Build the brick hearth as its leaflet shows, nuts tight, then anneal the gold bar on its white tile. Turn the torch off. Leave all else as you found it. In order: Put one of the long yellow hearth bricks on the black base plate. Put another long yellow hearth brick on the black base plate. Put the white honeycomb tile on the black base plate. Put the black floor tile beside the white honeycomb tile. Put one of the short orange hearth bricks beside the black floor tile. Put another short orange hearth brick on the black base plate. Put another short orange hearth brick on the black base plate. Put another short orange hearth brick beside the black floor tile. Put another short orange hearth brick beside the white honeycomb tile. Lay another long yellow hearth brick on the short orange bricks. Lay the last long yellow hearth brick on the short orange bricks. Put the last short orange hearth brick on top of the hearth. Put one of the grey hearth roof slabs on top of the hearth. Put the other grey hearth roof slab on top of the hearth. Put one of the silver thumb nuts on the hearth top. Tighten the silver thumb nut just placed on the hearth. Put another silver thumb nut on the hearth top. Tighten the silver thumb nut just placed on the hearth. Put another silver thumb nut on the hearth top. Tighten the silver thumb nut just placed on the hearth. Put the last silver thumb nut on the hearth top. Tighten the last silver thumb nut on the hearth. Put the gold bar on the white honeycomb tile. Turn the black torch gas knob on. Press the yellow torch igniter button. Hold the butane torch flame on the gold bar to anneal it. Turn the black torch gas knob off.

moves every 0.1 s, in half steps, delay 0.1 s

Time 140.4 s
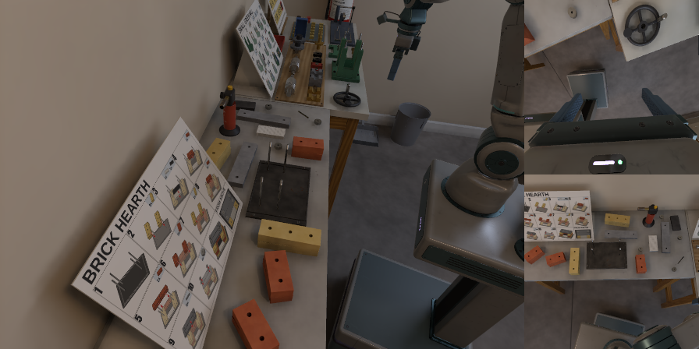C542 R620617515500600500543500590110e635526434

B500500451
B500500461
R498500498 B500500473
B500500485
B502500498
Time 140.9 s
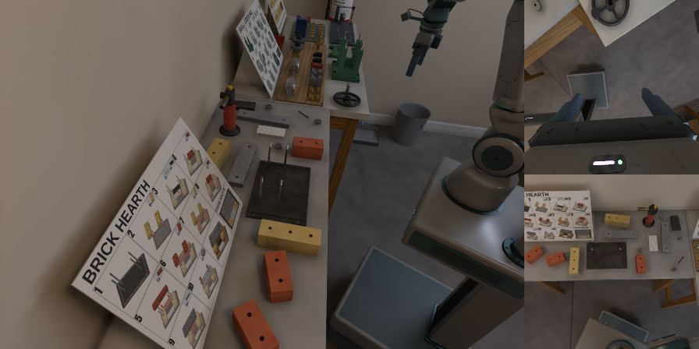C542 R639617521500600500557500582110e641526439

R498500500 B509500513
B520501530
R494500501 B531501548
B541502561
B547503570
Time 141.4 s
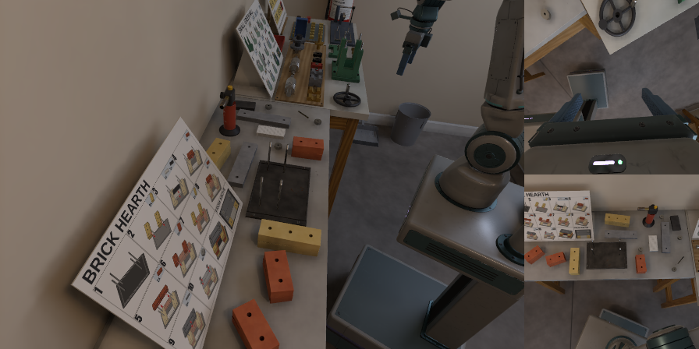C542 R626617523500600500552500585110e633526441

R498500500 B552504577
B553504577
R498500498 B551504573
B546503567
B539502557
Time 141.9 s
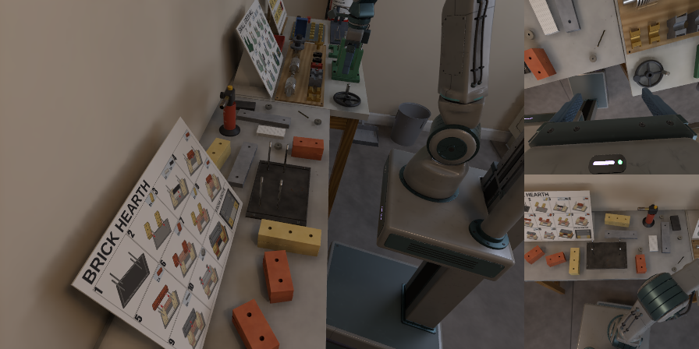C542 R575617520500600500529500596110e603526442

B531502542
R504500501 B520501527
B508501511
R507498503
hold
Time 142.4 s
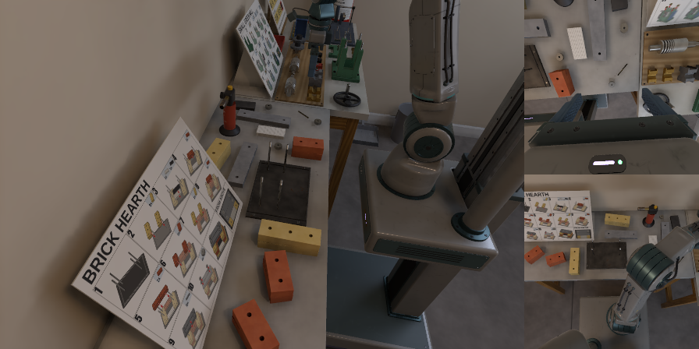C542 R548617513500600500516500599110e587526439

hold
hold
hold
R502498498 B500500500
R498488490
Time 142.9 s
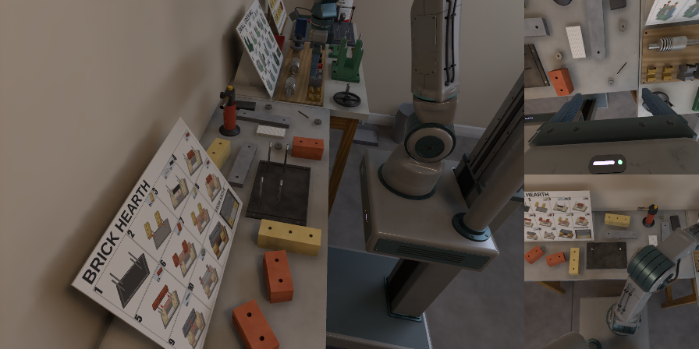C542 R549617513500600500516500599110e587526440

R497482474500500500496
R496492444
R494512414500500500496
R493526394
R491528386500500500497
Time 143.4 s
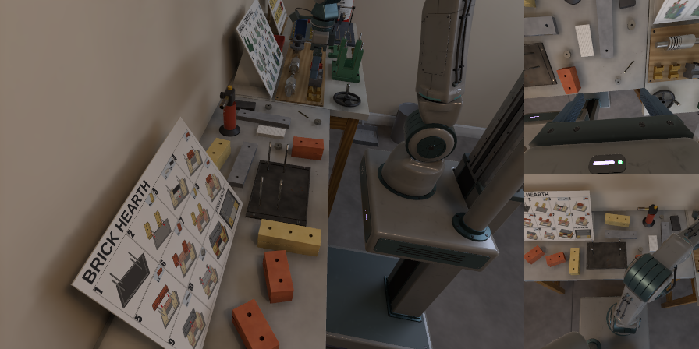C542 R549616503500600501516500599102e594524435

R493530385
R491528384498500500496
R491530386
R491528386498500500497
R493530385
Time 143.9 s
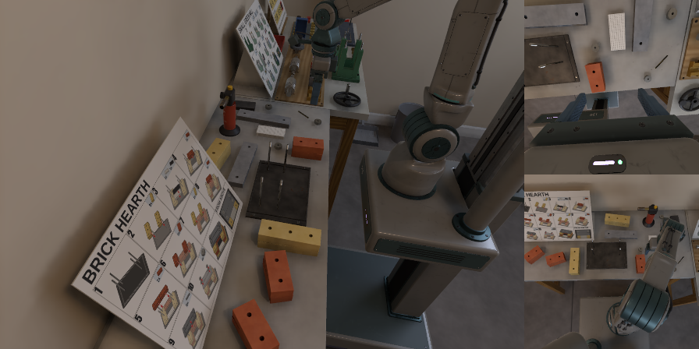C542 R547623474499600500516500599095e610521429

R491528384500500500496
R491528384
R491528386500500498497
R493528385
R491528386498500500496
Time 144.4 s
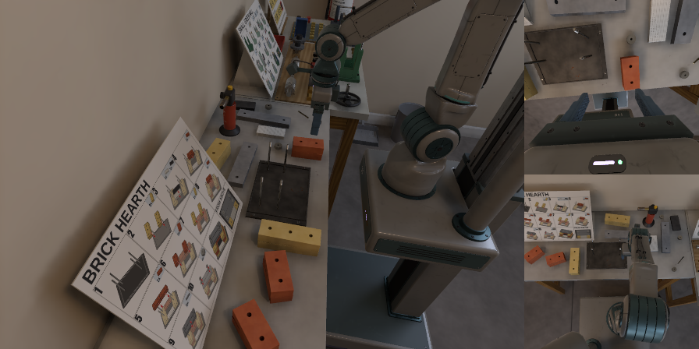C542 R545630448500600501516499599085e615521427

R491530384
R491530386498500500497
R489528386
R489528384498500500496
R489528384
